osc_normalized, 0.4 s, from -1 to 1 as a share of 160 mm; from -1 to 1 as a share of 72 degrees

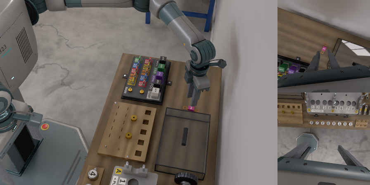R 382 -366 316, 0 0 -100, 0 -100 0, 128. L 745 182 51, -1 -1 -100, 55 -83 0, 34. Camera 798 -664 1085, -20 60 -77, 95 32 0

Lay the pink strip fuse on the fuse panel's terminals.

[-0.002, 0.000, 0.001, 0.000, 0.000, 0.000, -1.00, 0.004, 0.001, -0.101, 0.002, 0.001, -0.247, 0.48]
